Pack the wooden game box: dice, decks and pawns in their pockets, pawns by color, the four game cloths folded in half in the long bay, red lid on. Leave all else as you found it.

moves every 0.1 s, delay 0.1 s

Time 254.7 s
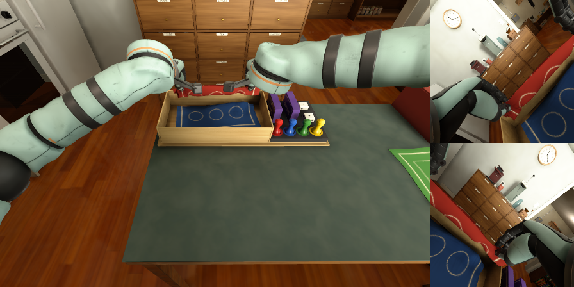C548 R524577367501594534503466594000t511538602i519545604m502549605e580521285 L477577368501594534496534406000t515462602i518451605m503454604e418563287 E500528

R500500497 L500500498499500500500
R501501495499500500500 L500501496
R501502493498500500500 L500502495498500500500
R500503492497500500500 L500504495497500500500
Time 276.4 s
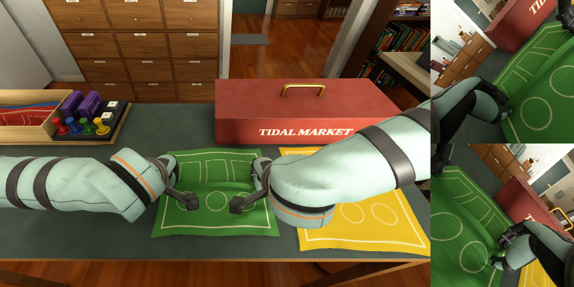C548 R524600305500600502500498600028t513522604i518563605m503562605e589518282 L477600306500600502500502400005t513467603i518451604m504449604e402564280 E500528

R501502499t501505500i500496500m500498500 Lt499509502m500498501
Rt501512497i499491498m500496499 L500503498t499510503i500496502m500498502
Rt502517495i499487497m500494498 Lt499511503
R500501500t502523492i499486496m500491498 Lt499505502i500498501m500499501
Ri500489497m500492498 Lt500497499i500502499m500502500
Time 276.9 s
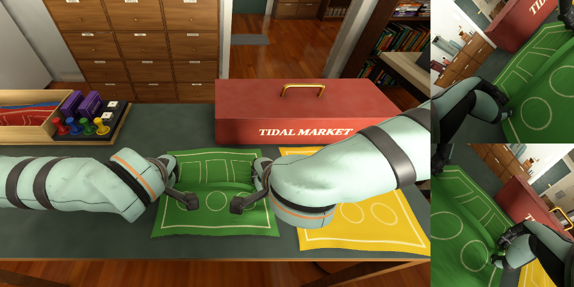C548 R524600305500600501500499600016t514529602i517555604m503560604e589518282 L477600306500600502500502400007t513469604i518450605m504449605e402564280 E500528

R500501499t501515493i500489497m500491498 Lt501492497i500505498m500503499
Rt501511496 L500503499t500493498i500504499
Rt500507498i500492498m500496499 Li500503499
R500501499t500502500i500496499m500497500 Lt500496499
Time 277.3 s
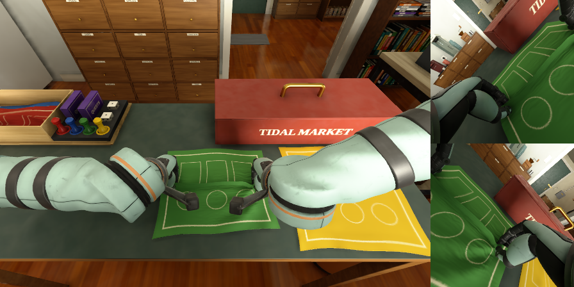C548 R524600305500600502500498600000t515539599i517551603m503554603e589518282 L477600306500600502500502400002t513466603i518453604m504450604e402564280 E500528

Rt499501500i500496499 Lt500493497i500504498m500504499
Rt499500501i500497500 Lt501492497
Rt500505499i500494499m500496499 L500503498t501488495i499508497m500505498
Rt501510496i500491497m500494499 Lt502483493i499511496m500507498
Rt502517491i499486494m501492497 Lt503478488i499515493m500509497
Rt502519490i499484494m501490497 Lt503477488i499516493
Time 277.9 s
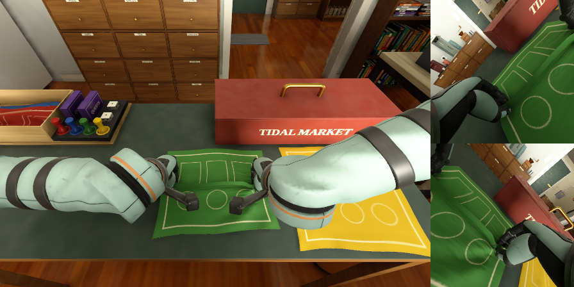C548 R524600305500600502500498600000t514539601i518550604m503553604e588518282 L477600306500600502500502400000t513464603i518453604m503451604e402564280 E500528

Rt502519489i499484493 Lt503475486i498517492m501510496
Rt503520489
Ri500483493m500490496 Lt502474485i496517492
Lt502474485m500510496
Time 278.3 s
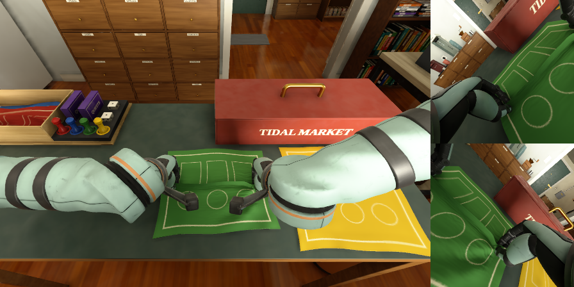C548 R524600305500600502500498600000t514539601i517550604m504552604e589518282 L477600306500600502500502400000t515464603i521454604m504452604e402564280 E500528

R501501499t503520489m500490496
Rt502521488m500490496 Lt502473485
Li496518491
Ri494483492
